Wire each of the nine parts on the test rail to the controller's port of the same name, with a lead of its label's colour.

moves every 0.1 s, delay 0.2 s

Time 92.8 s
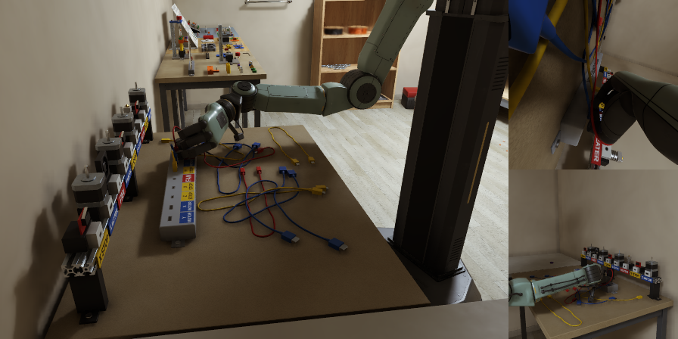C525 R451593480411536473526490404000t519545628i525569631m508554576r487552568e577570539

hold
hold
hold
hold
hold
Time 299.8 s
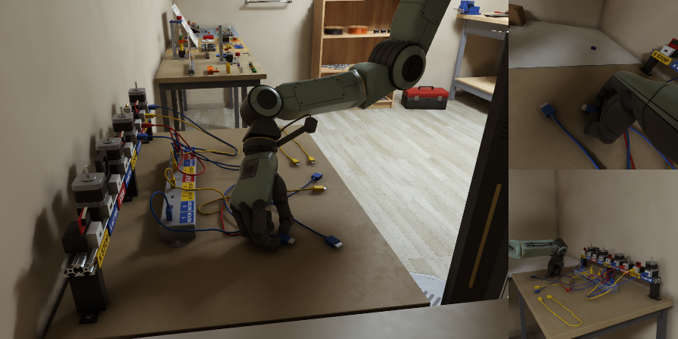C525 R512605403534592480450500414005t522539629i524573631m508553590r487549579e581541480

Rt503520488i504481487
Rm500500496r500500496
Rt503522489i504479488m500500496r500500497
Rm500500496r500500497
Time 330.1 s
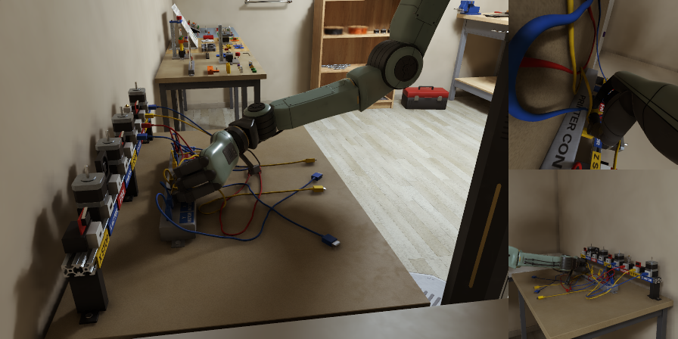C525 R459593429409537481516490402000t518541628i525566632m508554576r487552568e582543489

hold
hold
R499501500
R499500499t506519491i503481487m500499502r500499502
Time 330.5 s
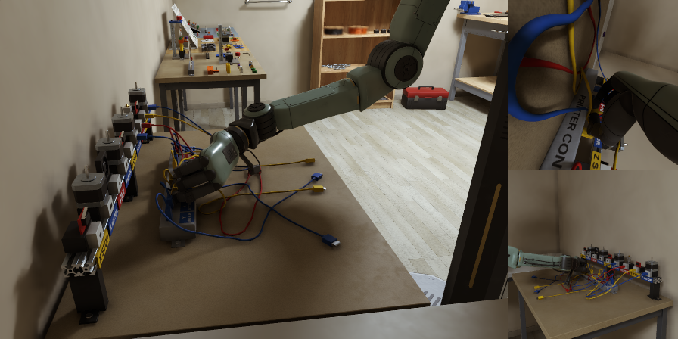C525 R459593429409537481516490402000t518541628i525566632m508554576r487552568e582543489

R499499499t505508496i501495494m500498508r500499506
Rt504499500i499506498m500500509r500496509
R500496500499500500500t504498501i499508499m500501509r500497508
R500493499500500500500t504497501i498508499m500500507r500499506
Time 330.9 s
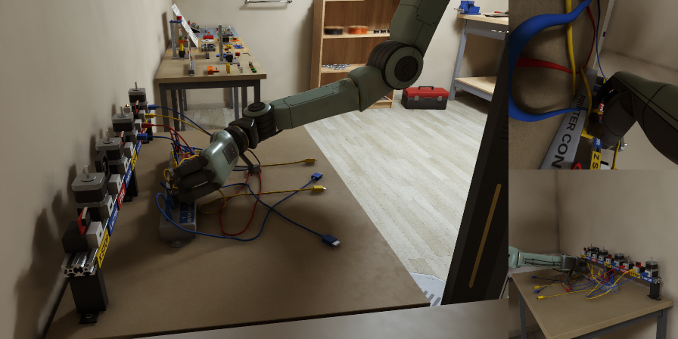C525 R459593429409537481516490402000t519541628i526566632m508553579r487551570e583543489

R499491499504501499500i499504500
R499490499508502499500i499501500r500500502
R498491500509502499500t499500500
R498493501508502499500i500499500
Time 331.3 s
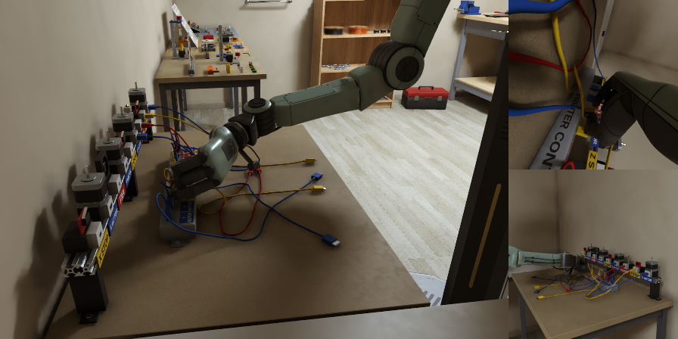C525 R458591429409538483515492402006t523538629i524575630m508552589r487549579e584543489

R498495502505501500500
hold
hold
hold
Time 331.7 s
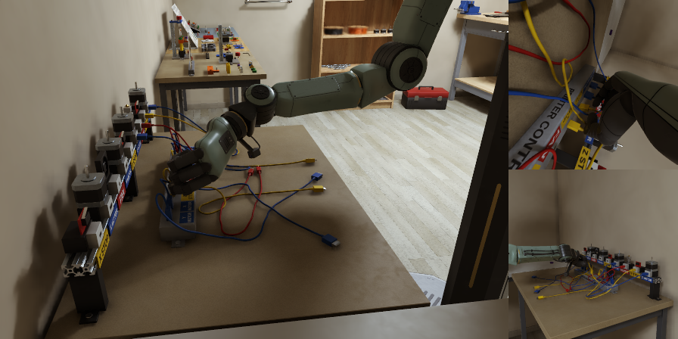C525 R458588429409541489513503401006t522538629i524575630m508552590r487548580e585544488

R502501499
R504501499t500501500i500499500
R503500499t500504500i501495500
hold
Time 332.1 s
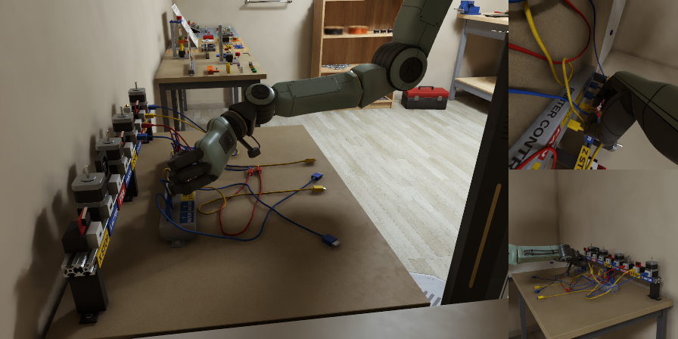C525 R458588429409541489513503401006t522538629i524575630m508552590r487548580e585544488

Rt500504500i500495500
R500500500t500503500i500495500
Rt500503500i500495500
Rt500503500i501495500
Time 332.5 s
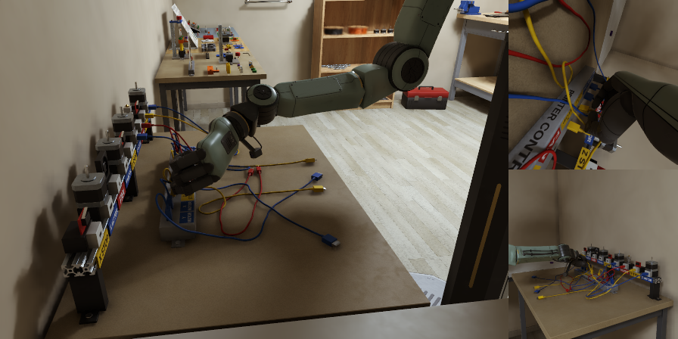C525 R459588429409541489513503401000t522542629i524570630m508552590r487548580e586544488

Rt500504500i501495500
Rt500504500i500500499
Rt501504498i501495498r500500499
Rt502514492i503486491m500500497r500500497
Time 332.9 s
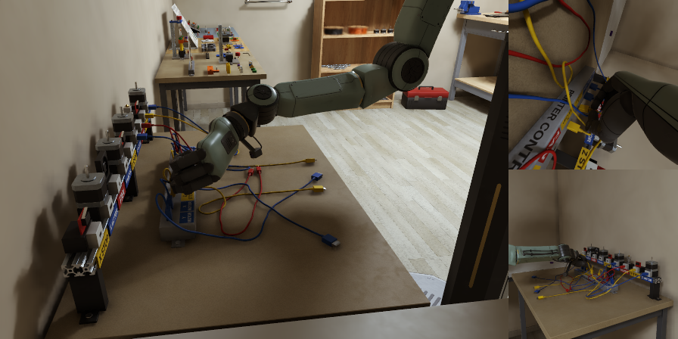C525 R459588429409540489513503401000t522545629i525565631m508552590r487548580e586544488

Rt504522486i505477485m500499496r500500496
Rt504525483i506476482m500500496r500500496
R501504500t504524483i505478483m500500496r500500496
R500506500t504523485i505479485m500500496r500500497
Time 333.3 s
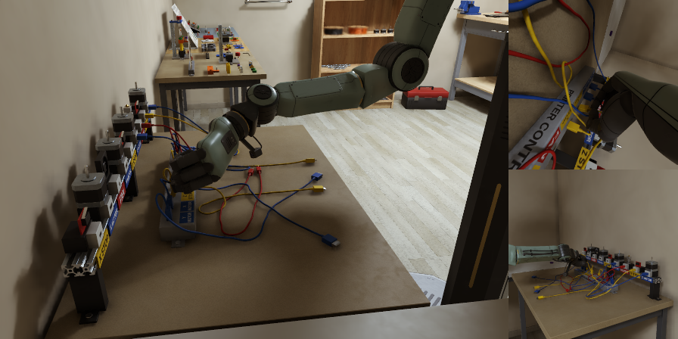C525 R459587429409540489513503401000t522549628i526561629m508552587r487548577e586544488

R500507501t504520488i504481488m500500496r500500497
R499508501t503518490i503483490m500500496r500501497
R498509502t503515491i503485491m500501497
R498511502r500502499
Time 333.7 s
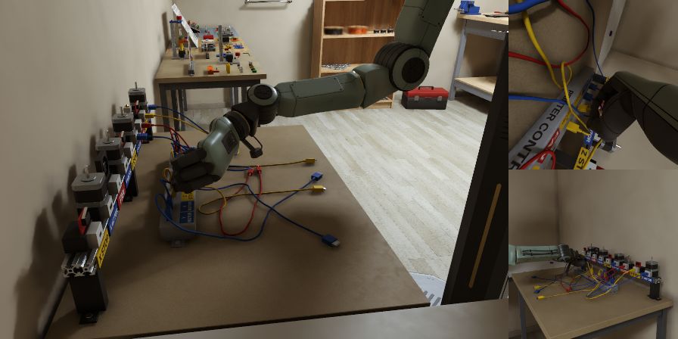C525 R459587429409540489513503401000t522549627i526561629m509552582r487548573e586544488

R498512502t504516491
R498514502i503484490
R497515501t504517490
R498516501501500499500
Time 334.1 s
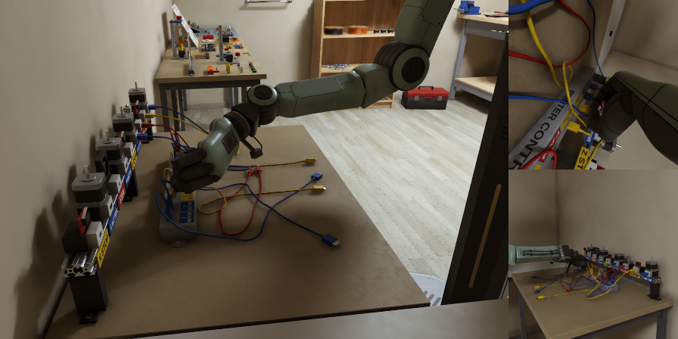C525 R459588429409540489513503401000t521549627i526561629m509553579r487550571e585544488

R498517501t504518490i504483489
hold
Rt504519489i504482488
hold
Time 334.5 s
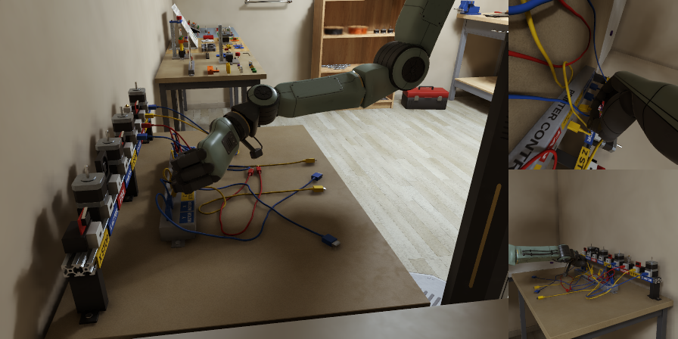C525 R459588429409540490513503401000t521549627i526561629m509553579r487551571e585544488

hold
R498517501t505520488i504481487r500500499
R498518501
R499520501t505521488i504480487m500500499
hold
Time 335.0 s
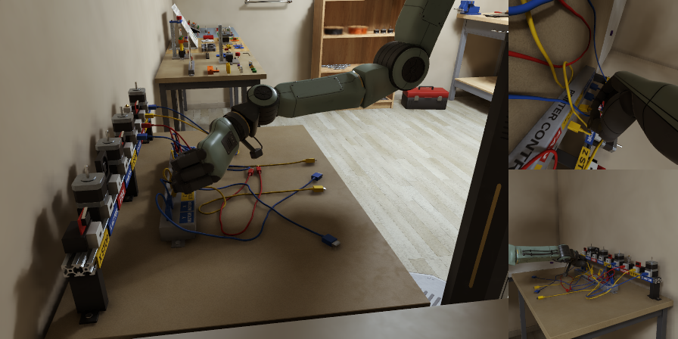C525 R459588429409540490513503401000t521550627i526561629m509553579r487551570e585544488

R498520501t506522487i505479486
R497519501
Ri505478485m500501499r500501499
Rt507522487
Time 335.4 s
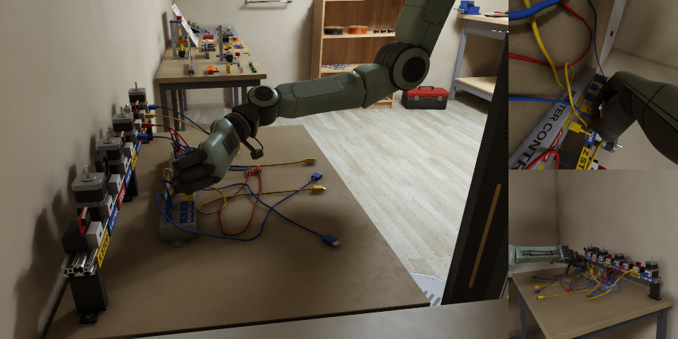C525 R459588429409540490513503401000t520550626i526561628m509553578r487551570e585544488

R498518500t507522486i505478485
R498518501
R497519502t508523486i505477484m500500499r500500499
R498520503t508523485
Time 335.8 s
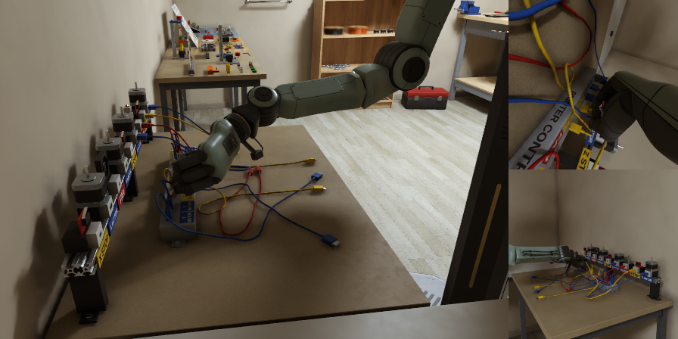C525 R459589429409540490513503401000t519551626i526560628m509554577r487551569e585544488

R498521503t508524485i505477483
R498522503i505476483
R498522503
Rm500500499
